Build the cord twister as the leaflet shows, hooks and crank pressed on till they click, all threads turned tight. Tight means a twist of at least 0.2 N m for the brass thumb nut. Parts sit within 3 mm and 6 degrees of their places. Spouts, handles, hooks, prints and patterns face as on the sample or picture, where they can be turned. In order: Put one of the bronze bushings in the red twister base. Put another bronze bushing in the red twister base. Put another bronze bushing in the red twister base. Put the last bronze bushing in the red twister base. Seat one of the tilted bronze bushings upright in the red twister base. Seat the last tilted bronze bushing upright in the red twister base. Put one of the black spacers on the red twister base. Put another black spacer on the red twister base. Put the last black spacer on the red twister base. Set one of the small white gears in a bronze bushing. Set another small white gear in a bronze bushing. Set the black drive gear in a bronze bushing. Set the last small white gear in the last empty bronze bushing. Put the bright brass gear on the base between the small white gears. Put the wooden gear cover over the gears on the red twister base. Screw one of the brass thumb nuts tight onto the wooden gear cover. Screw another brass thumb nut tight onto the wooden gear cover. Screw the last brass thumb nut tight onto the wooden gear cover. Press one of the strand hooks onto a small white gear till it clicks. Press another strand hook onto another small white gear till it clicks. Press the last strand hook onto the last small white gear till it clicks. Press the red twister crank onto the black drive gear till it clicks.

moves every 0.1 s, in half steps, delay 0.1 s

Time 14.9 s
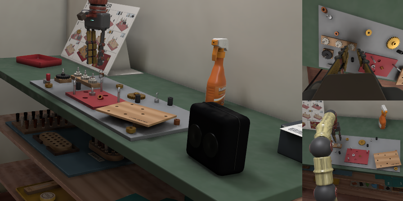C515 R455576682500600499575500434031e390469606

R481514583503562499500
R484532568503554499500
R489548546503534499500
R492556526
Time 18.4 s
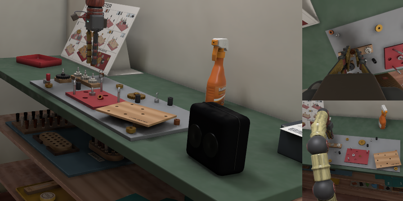C515 R451578696500600500539500408016e390476615

R501488400
R500494399
R500498399
R499498401
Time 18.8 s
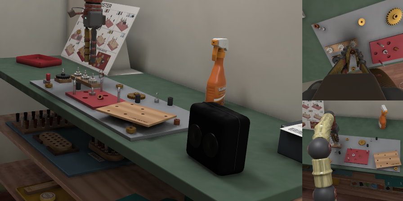C515 R451574676500600501539501408016e386465602

R500498399
R500502402
R500516416
R499536432
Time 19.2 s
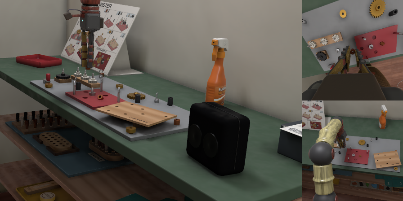C515 R451575655500600501539501408016e382459590

R500550457
R499554476
R499544490
R496532495500500500500
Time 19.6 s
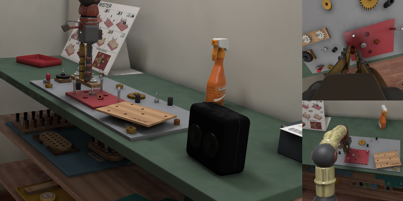C515 R452585645500600500539500408016e384460588

R496514495
hold
hold
hold
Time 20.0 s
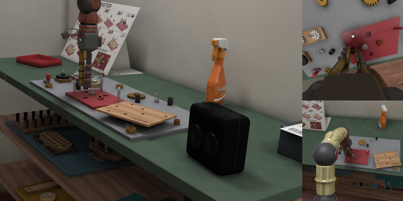C515 R451590644500600500539500408016e385461589

hold
R501502498
R501506498
R501508496
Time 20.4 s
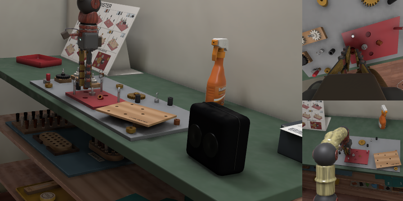C515 R451591644500600500539500408016e386461589

R501506496
R498508496
R497508498
R498508496
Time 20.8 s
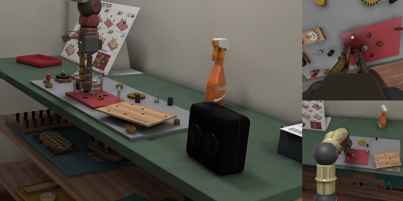C515 R452593644500600500539500408016e387462590

R498508496
hold
hold
hold
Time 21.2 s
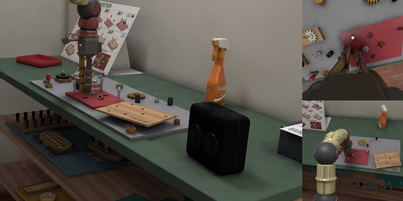C515 R452595644500600500539500408016e387463590

R499496497500500500511
R499492497
R499474497
R498452499
R499428509
R501418524500498500504
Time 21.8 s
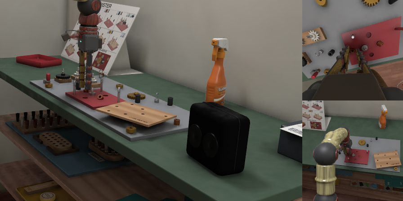C515 R452590645500600500539500408027e385461589

R506432552500490500500
R509456578499484502500
R508480596499478502500
R508492604500476500500
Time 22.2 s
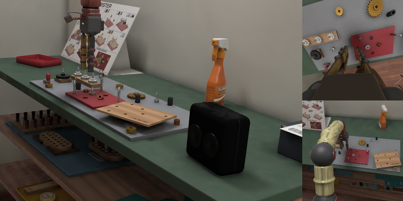C515 R452576655500600500544500410031e384460592

R506498603502476501500
R508496601503476499500
R506498600503474499500
R508496601503474499500
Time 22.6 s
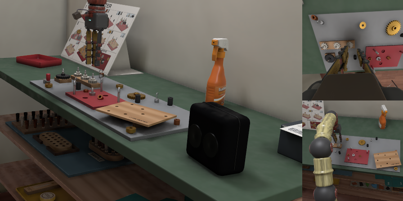C515 R455576679499600499560499420031e389469605

R506498603503476499500
R506498603503476499500
R508498601503476499500
R507502598503476499500
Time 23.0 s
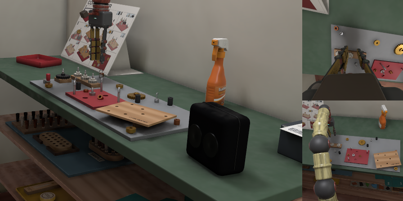C515 R456576702500600499574500433031e394482620

R506516588503476499500
R505532575501480498500
R503548550501488498500
R500556526
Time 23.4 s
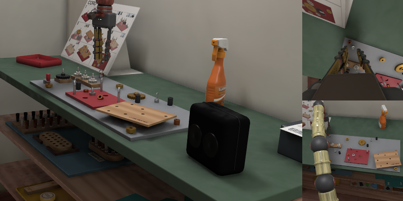C515 R458579722500600499584500447031e398502635

R500548507
R498534499503500499500
R497518493
hold
